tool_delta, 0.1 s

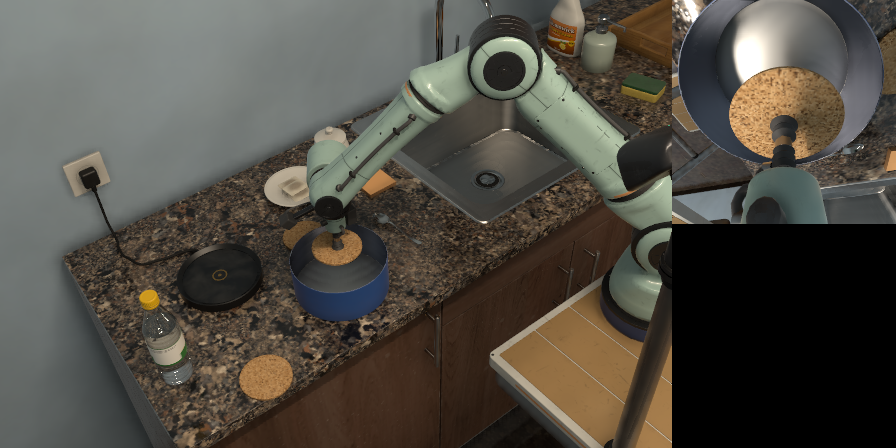R -84 1000 1033, -1 100 1, -55 -1 83, 0. Camera 1108, -6 67 74, 100 9 0

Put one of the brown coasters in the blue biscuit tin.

R500500507
